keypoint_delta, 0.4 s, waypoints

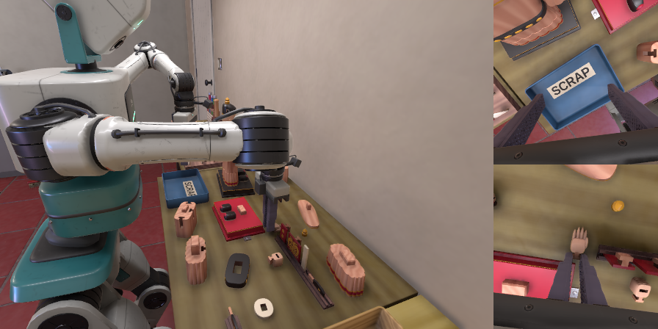R 75 492 647, 0 100 0, 37 0 -93, 13. L -208 361 883, 0 100 0, -6 0 -100, 110. Base. Camera 518, 1 41 91, 100 -1 0

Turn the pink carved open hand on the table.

R507477501502500487501500517 B500500500
